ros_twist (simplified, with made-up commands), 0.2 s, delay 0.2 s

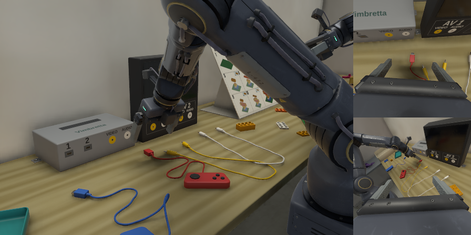R 343 -99 270, 29 86 -42, 85 -44 -30, 110. L 525 286 75, 49 -2 -87, -3 -100 0, 110. Camera -126 736 365, 74 -61 -29, -63 -77 1

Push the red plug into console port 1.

right_twist: {linear: {x: 0.000, y: 0.000, z: 0.000}, angular: {x: 0.00, y: 0.00, z: 0.00}}
right_gripper: {position: 0.110}
left_twist: {linear: {x: 0.009, y: -0.001, z: -0.034}, angular: {x: 0.00, y: 0.00, z: 0.00}}
left_gripper: {position: 0.071}
